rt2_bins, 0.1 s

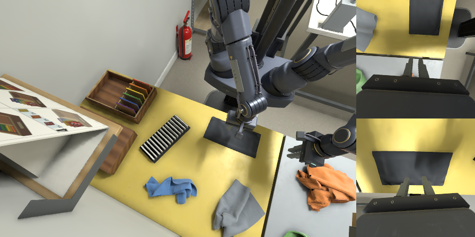R 394 17 78, 0 0 -100, 13 -99 0, 35. L 425 243 132, 0 -18 -98, -100 1 0, 14. Base. Camera 740 -70 801, -36 -21 -91, -43 90 -4

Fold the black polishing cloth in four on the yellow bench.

0 129 131 119 127 127 122 174 128 128 128 128 128 128 223 128 128 128
